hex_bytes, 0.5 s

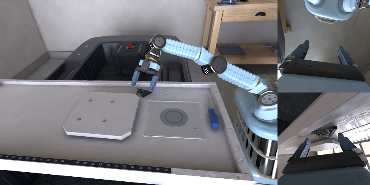R -15 485 715, -38 74 -55, 82 0 -57, 92. L 798 337 517, 0 100 0, 99 0 -13, 94. Camera 1298, -4 59 81, 100 7 0

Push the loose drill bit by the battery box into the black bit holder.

88481A86D85F7FD8640558027FE7FF800800800000
